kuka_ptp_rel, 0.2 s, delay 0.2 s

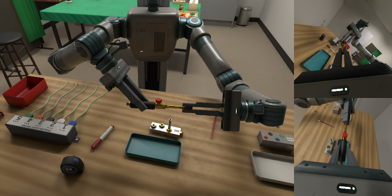R joints 85 26 -56 83 -87 80 -29, 729 -18 1002, 21 65 -73, 98 -15 14, 27. L joints 69 20 -22 49 -62 97 -15, 750 126 1011, -14 -99 -8, -62 2 78, 9. Torso joints 531. Camera 1223 17 1435, -77 -4 -63, -4 100 0

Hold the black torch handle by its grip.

R: GRIP(17.2)
L: PTP_REL {A1 -0.25, A2 -0.53, A3 1.68, A4 0.49, A5 -1.69, A6 0.65, A7 -23.12}
L: GRIP(0.0)
